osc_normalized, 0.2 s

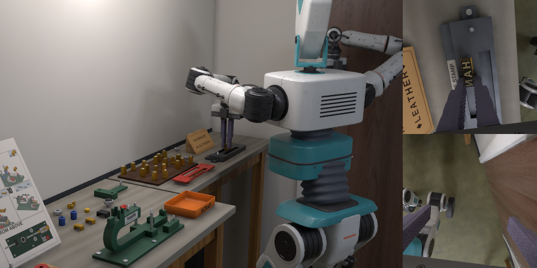R 280 -340 241, 0 0 -100, 0 -100 0, 128. L 511 -1 37, 0 0 -100, -89 -46 0, 14. Base. Camera -1237 1365 632, 79 -56 -24, -57 -82 2

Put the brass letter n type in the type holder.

[0.000, 0.000, 0.000, 0.000, 0.000, 0.000, -1.00, -0.002, -0.003, 0.001, 0.000, 0.000, 0.000, 0.55, 0.000, 0.000, 0.000]
